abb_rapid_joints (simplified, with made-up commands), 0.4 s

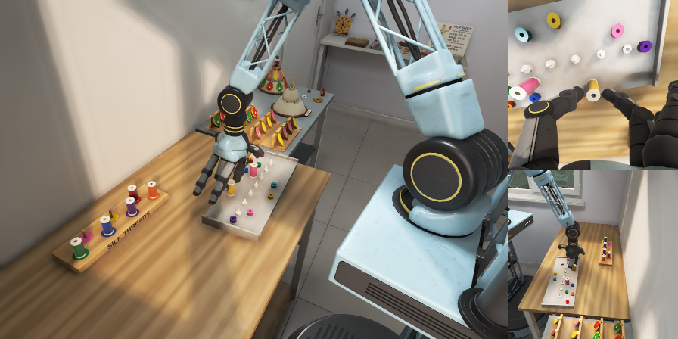R joints 21 38 21 122 -27 24 -70, 600 -20 72, 0 4 -100, 0 100 4, 32, tips 0 -29 176, 30 125 157, 0 27 178, -30 124 157. Torso joints 545. Camera 94 637 713, 44 -69 -58, -81 -58 6
MoveAbsJ [20.7,38.4,20.8,121.9,-26.7,24.2,-69.6], v10, fine, tool0;
g_MoveTo 32.3;
Set_thumb [0.0,-29.0,175.7];
Set_index [30.3,124.6,156.7];
Set_middle [0.0,26.6,177.9];
Set_ring [-30.3,124.5,156.9];
Set_torso [544.9];

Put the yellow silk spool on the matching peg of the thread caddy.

MoveAbsJ [20.4,38.6,20.5,122.1,-26.9,23.8,-69.4], v10, fine, tool0;
g_MoveTo 26.3;
Set_thumb [0.0,-25.0,175.7];
Set_index [30.3,124.7,156.6];
Set_middle [0.0,23.1,177.8];
Set_ring [-30.3,124.3,157.2];
